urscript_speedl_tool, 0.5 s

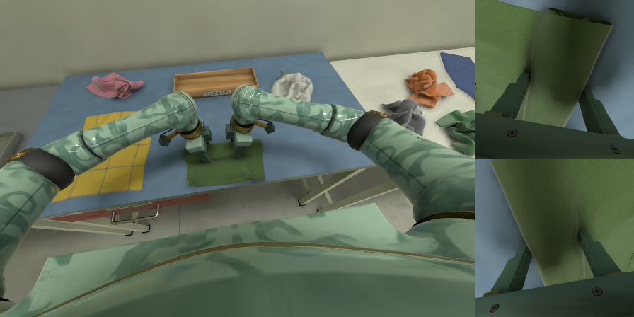R -9 489 307, -18 98 -2, 16 1 -99, 64. L -111 490 291, 17 99 2, -15 0 99, 64. Base. Camera 1366, 0 88 47, 100 0 0

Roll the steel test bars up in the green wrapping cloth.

speedl(in_tool([0.000, -0.001, -0.001, 0.00, 0.00, 0.00]), a=5) # right
rq_move(116) # right
speedl(in_tool([0.000, -0.001, 0.001, 0.00, 0.00, 0.00]), a=5) # left
rq_move(116) # left
set_base([0.000, 0.000, 0.000])
